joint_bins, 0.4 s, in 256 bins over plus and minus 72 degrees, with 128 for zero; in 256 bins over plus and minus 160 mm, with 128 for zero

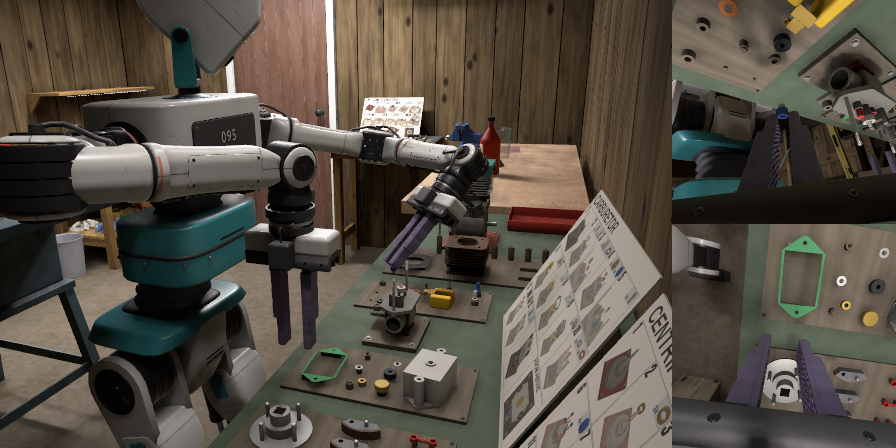R joints 102 54 -102 121 -85 84 -26, 385 -216 95, -1 0 -100, 100 3 -1, 30. L joints 74 40 -76 76 -58 96 -96, 427 139 97, -48 -52 -71, 73 -68 0, 12. Torso joints 387. Base. Camera 732 -863 480, -38 88 -28, 92 39 -3

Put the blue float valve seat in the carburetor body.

128 128 128 128 128 128 128 59 137 135 131 149 132 103 171 13 128 128 128 128
